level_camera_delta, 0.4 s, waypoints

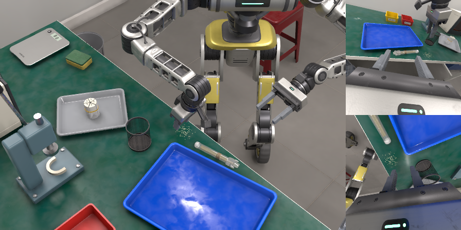R 0 1057 904, -23 95 20, -69 -2 -73, 36. L 284 1032 916, -78 34 -52, -55 0 83, 66. Camera 1936, -2 75 66, 100 3 0

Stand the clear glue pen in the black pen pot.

R641553435511483509500 L500499500500500500500
